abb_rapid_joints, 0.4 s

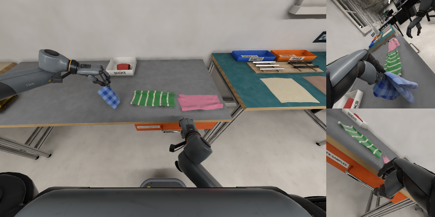R joints -21 25 -46 135 -36 -66 49, 397 -106 822, 26 -1 -96, 96 0 26, 37, tips 17 20 124, 26 72 125, 6 73 124, -15 74 121. L joints 68 83 -87 74 -15 63 81, 596 307 975, 10 -30 -95, -27 91 -31, 0, tips 16 -37 124, 24 -51 125, 6 -50 124, -13 -48 121. Torso joints 613. Base. Head 0 52. Camera 125 0 1360, 62 0 -79, 0 -100 0
T_ROB_R: MoveAbsJ [-21.2,24.8,-45.9,135.3,-35.9,-66.2,48.9], vmax, fine, tool0;
T_ROB_R: g_MoveTo 36.6;
T_ROB_R: Set_thumb [16.8,19.7,123.5];
T_ROB_R: Set_index [25.8,72.3,124.9];
T_ROB_R: Set_middle [5.6,73.3,124.4];
T_ROB_R: Set_ring [-15.0,73.5,121.3];
T_ROB_L: MoveAbsJ [67.9,83.2,-87.5,73.7,-14.9,63.0,81.1], vmax, fine, tool0;
T_ROB_L: g_MoveTo 0.0;
T_ROB_L: Set_thumb [15.9,-36.7,124.1];
T_ROB_L: Set_index [23.8,-50.9,125.1];
T_ROB_L: Set_middle [5.6,-49.9,124.1];
T_ROB_L: Set_ring [-12.6,-47.7,120.9];
Set_torso [612.7];
Set_base [0.0,0.0,0.0];
Set_head [-0.1,52.0];

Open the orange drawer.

T_ROB_R: MoveAbsJ [-29.8,26.9,-44.1,123.9,-61.0,-44.1,71.2], vmax, fine, tool0;
T_ROB_R: g_MoveTo 35.7;
T_ROB_R: Set_thumb [16.8,20.7,123.5];
T_ROB_R: Set_index [25.8,73.3,124.9];
T_ROB_R: Set_middle [5.6,73.7,124.3];
T_ROB_R: Set_ring [-15.3,73.4,121.3];
T_ROB_L: MoveAbsJ [67.9,83.2,-87.5,73.8,-14.9,62.9,81.1], vmax, fine, tool0;
T_ROB_L: Set_thumb [19.0,-55.4,117.4];
T_ROB_L: Set_index [22.8,-39.0,120.9];
T_ROB_L: Set_middle [5.6,-45.9,122.0];
T_ROB_L: Set_ring [-12.1,-47.6,120.4];
Set_base [-0.1,0.0,0.0];
Set_head [0.0,52.0];
